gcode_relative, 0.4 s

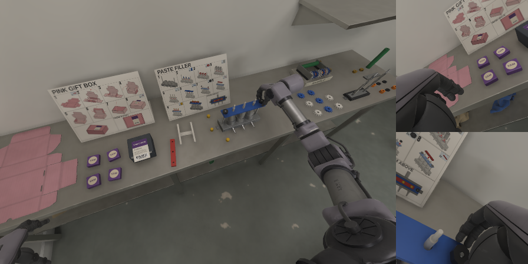R 519 -663 145, -1 0 -100, 91 -41 -1, 37, tips 15 21 124, 23 73 125, 5 73 125, -11 40 66, -27 38 60. L 443 359 216, 0 0 -100, -100 0 0, 96, tips 15 12 123, 26 -105 124, 5 -106 125, -16 -106 122, -40 -102 103. Base. Head -34 58. Camera 217 -38 775, 44 -30 -85, -56 -83 0

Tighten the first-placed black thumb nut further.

T1 G91 G1 X-0.2 Y-0.5 Z0.1 A0.2 B0.2 C36.9 S37.1
